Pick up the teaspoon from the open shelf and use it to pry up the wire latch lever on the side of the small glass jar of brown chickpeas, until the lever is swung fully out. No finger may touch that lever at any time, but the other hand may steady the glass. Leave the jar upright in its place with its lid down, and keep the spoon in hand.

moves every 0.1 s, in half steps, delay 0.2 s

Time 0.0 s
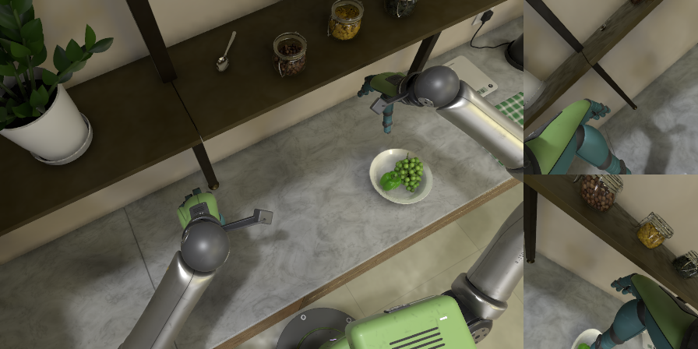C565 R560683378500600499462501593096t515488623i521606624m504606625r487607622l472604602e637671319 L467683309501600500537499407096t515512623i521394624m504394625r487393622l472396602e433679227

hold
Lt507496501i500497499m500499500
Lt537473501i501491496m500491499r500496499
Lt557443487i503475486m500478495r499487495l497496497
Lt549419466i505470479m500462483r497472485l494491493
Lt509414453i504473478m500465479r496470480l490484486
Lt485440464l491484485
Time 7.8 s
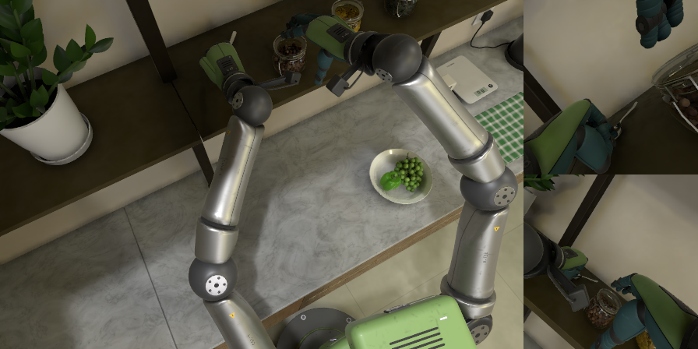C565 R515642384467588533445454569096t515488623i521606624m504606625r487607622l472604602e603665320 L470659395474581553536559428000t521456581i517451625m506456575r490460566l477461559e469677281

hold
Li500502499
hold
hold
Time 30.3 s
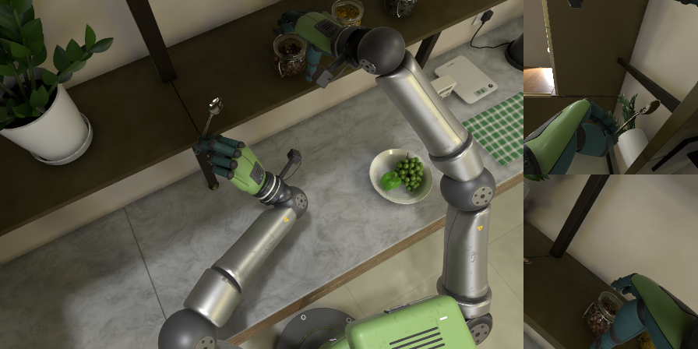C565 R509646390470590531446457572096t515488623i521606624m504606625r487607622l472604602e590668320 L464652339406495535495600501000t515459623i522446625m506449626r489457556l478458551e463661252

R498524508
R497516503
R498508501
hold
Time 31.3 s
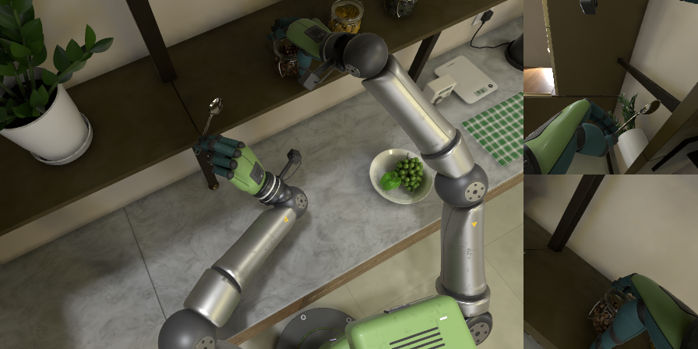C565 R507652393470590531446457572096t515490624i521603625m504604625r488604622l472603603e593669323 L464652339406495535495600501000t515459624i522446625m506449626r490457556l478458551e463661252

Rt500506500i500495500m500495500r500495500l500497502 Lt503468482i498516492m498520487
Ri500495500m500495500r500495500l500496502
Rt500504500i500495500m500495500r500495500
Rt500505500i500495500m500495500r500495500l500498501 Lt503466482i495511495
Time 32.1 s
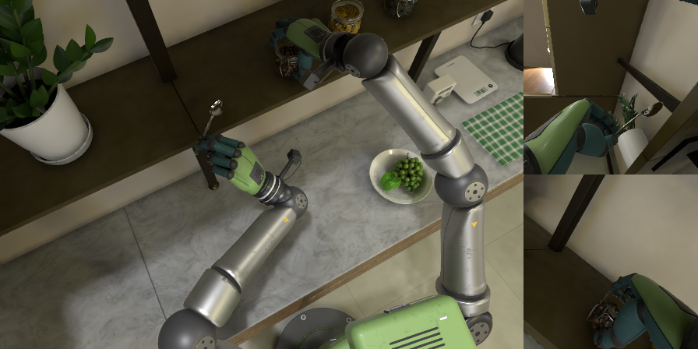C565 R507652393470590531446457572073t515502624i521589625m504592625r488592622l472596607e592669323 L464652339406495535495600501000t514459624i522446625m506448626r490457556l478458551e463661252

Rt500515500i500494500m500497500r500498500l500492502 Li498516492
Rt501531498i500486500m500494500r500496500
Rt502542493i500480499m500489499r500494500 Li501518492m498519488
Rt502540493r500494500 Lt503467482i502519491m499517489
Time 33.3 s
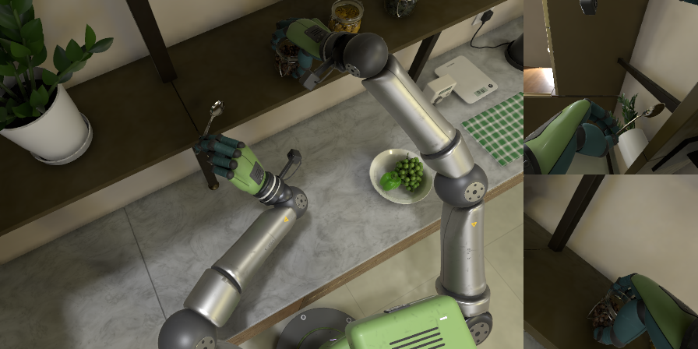C565 R507652393470590530446458572063t518507625i522582625m504587625r487588621l472584609e592669323 L464652339406495535495600501000t515460624i521447624m506449626r490457556l478458551e463661252

hold
hold
Li497512494
hold
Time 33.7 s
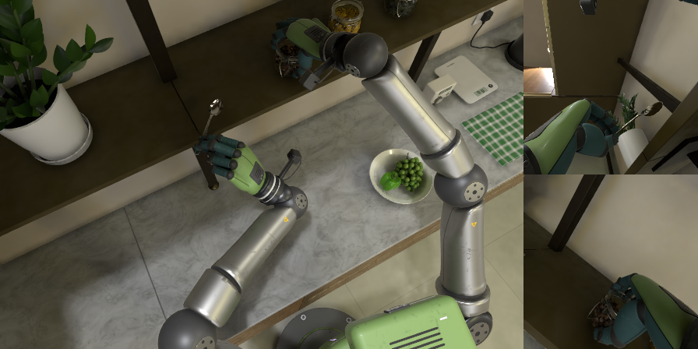C565 R507652393470590530446458572063t518507625i522582625m504587625r487588621l472584609e592669323 L464652339406495535495600501000t515460624i523447625m506449626r490457556l478458551e463661252

hold
hold
Lt501467482i498514494
hold
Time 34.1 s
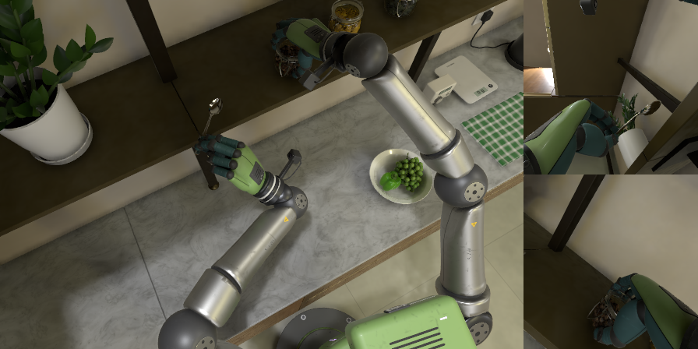C565 R507652393470590530446458572063t518507625i522582625m504587625r487588621l472584609e592669323 L464652339406495535495600501000t515459624i522447624m506449626r490457556l478458551e463661252

hold
hold
hold
hold
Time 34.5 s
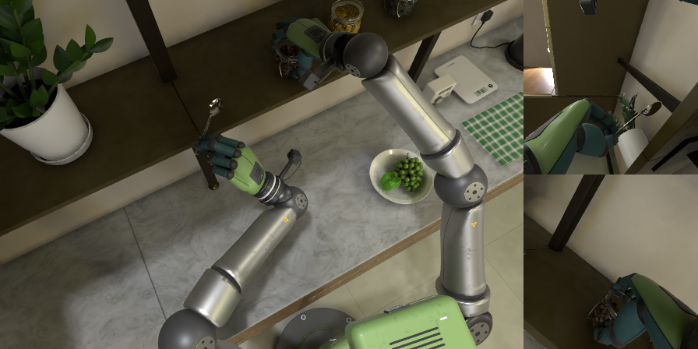C565 R507652393470590530446458572063t518507625i522582625m504587625r487588621l472584609e592669323 L464652339406495535495600501000t515459624i522447625m506449626r490457556l478458551e463661252

hold
hold
hold
hold
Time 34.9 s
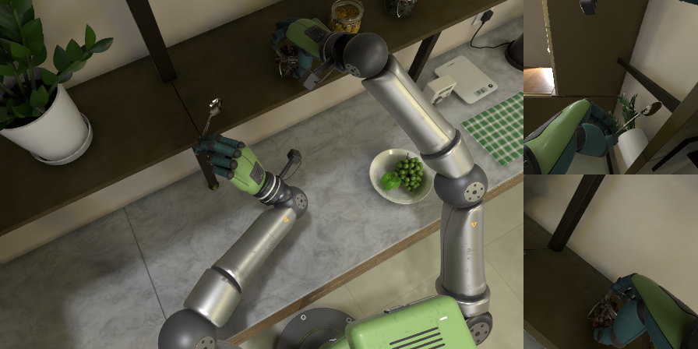C565 R507652393470590530446458572063t518507625i522582625m504587625r487588621l472584609e592669323 L464652339406495535495600501000t515459624i522447625m506449626r490457556l478458551e463661252

hold
hold
hold
Li498513494
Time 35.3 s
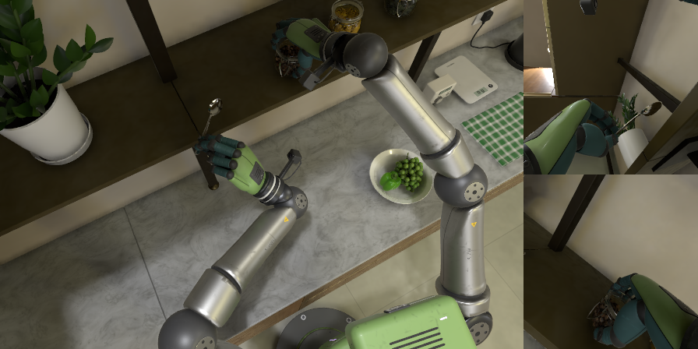C565 R507652393470590530446458572063t518507625i522582625m504587625r487588621l472584609e592669323 L464652339406495535495600501000t515459624i522447625m506449626r490457556l478458551e463661252

hold
hold
Li498512494
hold
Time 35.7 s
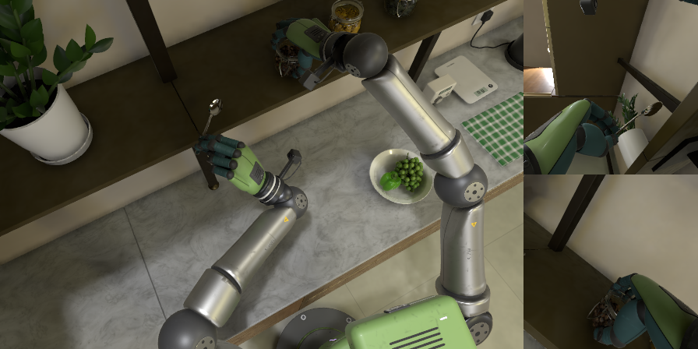C565 R507652393470590530446458572063t518507625i522582625m504587625r487588621l472584609e592669323 L464652339406495535495600501000t515459624i523447625m506449626r490457556l478458551e463661252

Li498511495m498521486
Li497509496
hold
hold
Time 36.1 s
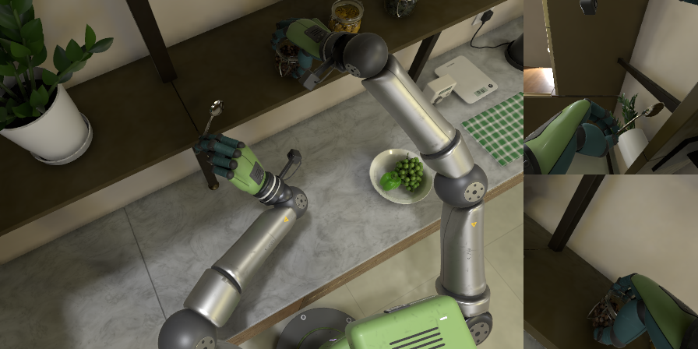C565 R507652393470590530446458572063t518507625i522582625m504587625r487588621l472584609e592669323 L464652339406495535495600501000t515460624i525447624m506449626r490457556l478458551e463661252

Li498512495
hold
hold
Li497509496
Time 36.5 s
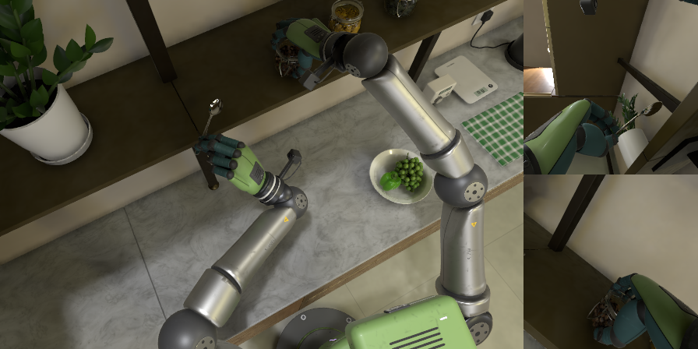C565 R507652393470590530446458572063t518507625i522582625m504587625r487588621l472584609e592669323 L464652339406495535495600501000t515460624i525447624m506449626r490457556l478458551e463661252

hold
hold
hold
hold
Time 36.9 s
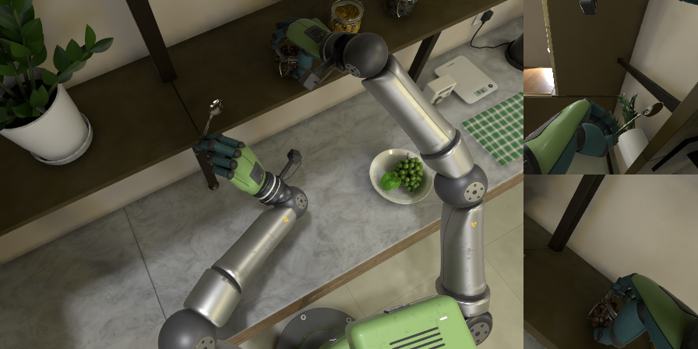C565 R507652393470590530446458572063t518507625i522582625m504587625r487588621l472584609e592669323 L464652339406495535495600501000t515459624i525447625m506449626r490457556l478458551e463661252

hold
hold
hold
hold
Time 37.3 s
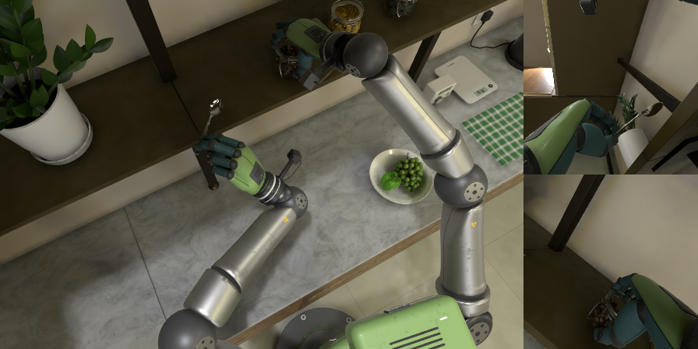C565 R507652393470590530446458572063t518507625i522582625m504587625r487588621l472584609e592669323 L464652339406495535495600501000t515459624i525447625m506449626r490457556l478458551e463661252

hold
hold
hold
hold
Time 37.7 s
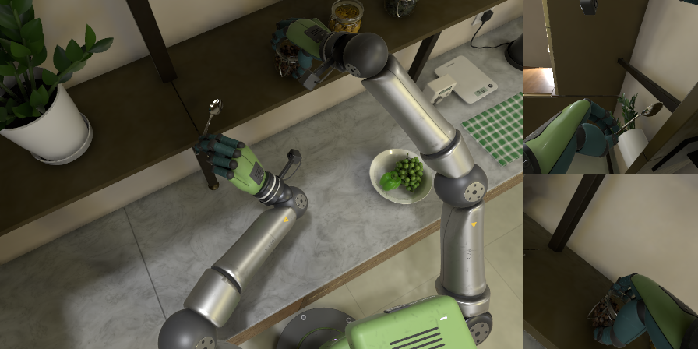C565 R507652393470590530446458572063t518507625i522582625m504587625r487588621l472584609e592669323 L464652339406495535495600501000t515459624i525447625m506449626r490457556l478458551e463661252

hold
hold
R501500498500498500500 L506498500499500504500
R506498495500492500500 L512494502498500508500
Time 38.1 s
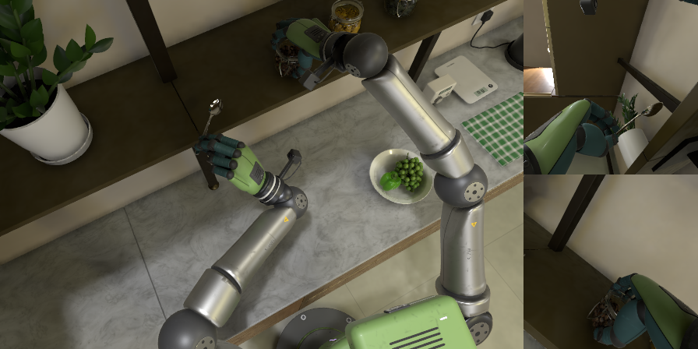C565 R507652393470590530446458572063t518507625i522582625m504587625r487588621l472584609e592669323 L464652339406495535495600501000t515459624i525447625m506449626r490457556l478458551e463661252

R511496491500486500500t501545489i499478497m501485498r501494500l500498500 L521490500495502515500e501500498
R516496488499480502500 L529486500493502523500e494504500
R518496482499472502500 L536484498491500529500t502467483i497511496e489506501
R521496479500470500500 L542482500490500533500e485508500
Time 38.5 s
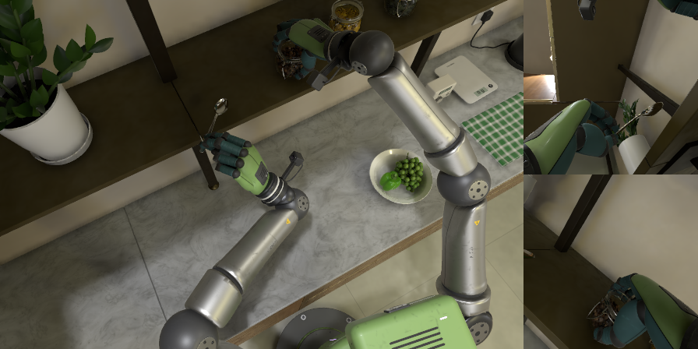C565 R509651391467591527438458567063t518507625i522581625m504587625r487587621l472584609e596670325 L468650339408486536484599498000t515459624i525447625m506449626r490457556l478458551e463660252

R523496478502468501500m500485498l501497500 L546480499488500534500e482510499
R523496478502468501500 L544480499487500536500e478510496
R525498480500468500500 L542484498489500536500e478512496
R523498480498468499500 L542486498492500535500e477514499
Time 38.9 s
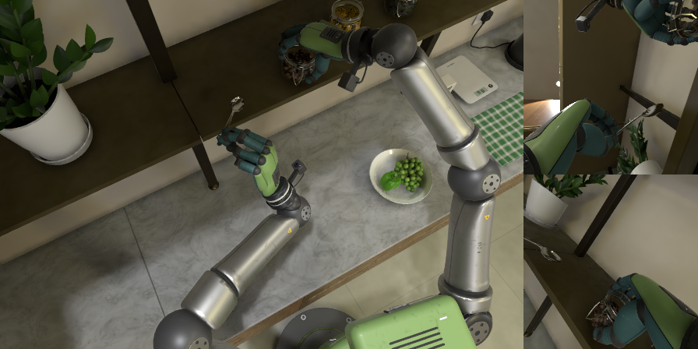C565 R514651386462590519425457550062t519506625i522581625m503586625r487587621l472583609e603673329 L478645339414466538459591489000t515460624i525447625m506449626r490457556l478458551e460662252

R520500483498472499500t500546488i499478496r501494500l501497501 L542492498494498536500e477516501
R515502486500476500500 L541496496494494536500e476518503
R511502491500482500500 L540502493496492534500e477520506
R508502494500490500500m501485498l501499500 L540506493498494535500e477520508
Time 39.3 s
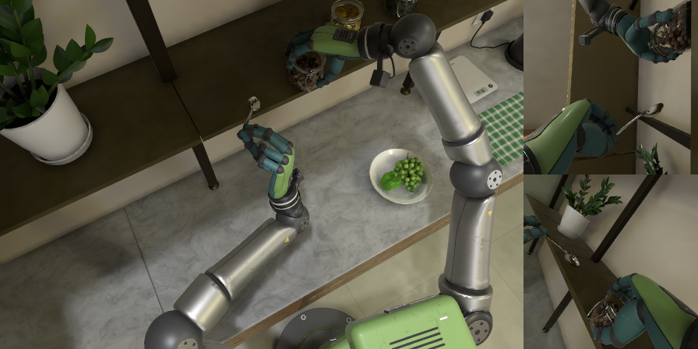C565 R518651382459590511416458535062t519506625i522580625m503586625r487586621l472583609e604675331 L487642339424449539439578483000t515460624i525447625m506449626r490457556l478458551e456665252

R503502497 L540508493497492537500e482514503
L538508492497492537500e493502494
L539508495498492535500e491504495
L537508494498490535500e491504495
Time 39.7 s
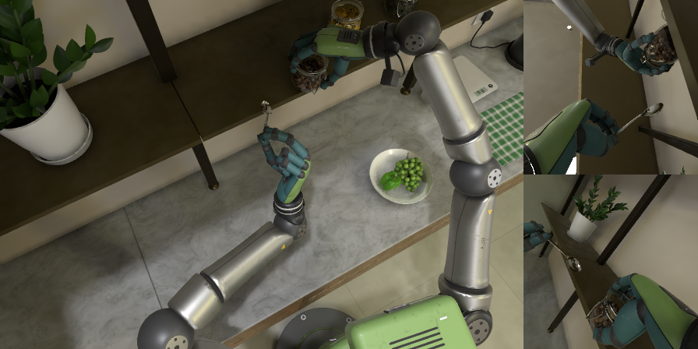C565 R519651381458590508414457529062t519506625i522580625m503586625r487586621l472583609e605677332 L498643337440428536420555476000t515460624i525447625m506449626r490457556l478458551e451668252

L534512498500490535500e494502492
R500500500 L532512497500490535500e489508497
L527516500502490534500e484512499
L524520503504488535500e482516503
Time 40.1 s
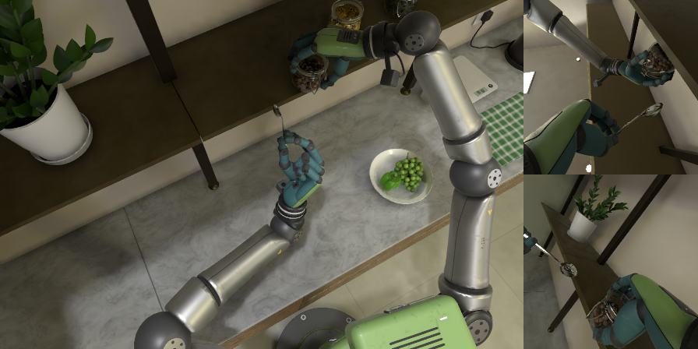C565 R519651381458590508414458529062t519506625i522580625m503586625r487586621l472583609e605676332 L506645336456416533411535470000t515460624i525447625m506449626r490457556l478458551e450669252

R500500500500498500500 L524522505504488535500e489510501
L519524506505488533500e487512500
L517524505507488533500e485514502
L517524507507488533500e490508499
